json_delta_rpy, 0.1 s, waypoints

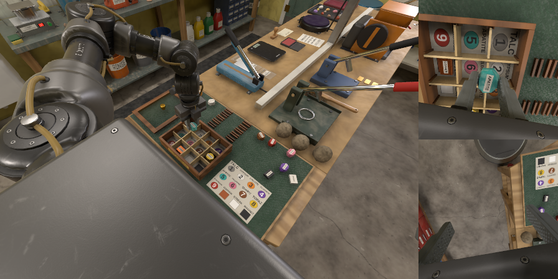R 326 -208 415, 0 0 -100, 0 100 0, 110. L 412 418 109, 0 -1 -100, 98 -20 0, 31. Base. Head 42 55. Camera 104 49 687, 42 38 -82, 67 -74 0

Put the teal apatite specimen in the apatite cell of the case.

{"right": {"position": {"x": 0.0, "y": -1.2, "z": 0.4}}, "left": {"position": {"x": -23.3, "y": 37.0, "z": -12.5}, "rotation": {"roll": 0.5, "pitch": 0.3, "yaw": 7.2}, "grip": 0.24}, "base": {"forward": -0.1, "left": 0.0, "turn_left": 0.0}, "head": {"pan": -0.5, "tilt": -0.2}}
